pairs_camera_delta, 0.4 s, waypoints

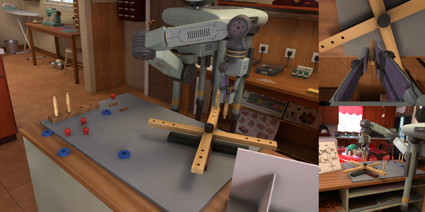R 243 -29 932, -4 91 42, -75 -30 58, 11. Base. Camera 556, 4 -91 -41

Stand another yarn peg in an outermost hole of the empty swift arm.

position x=+127 y=+44 z=-55 rotation rx=-0.6 ry=+0.1 rz=-0.3 grip=-11 | base forward=+0 left=+0 turn_left=+0.0
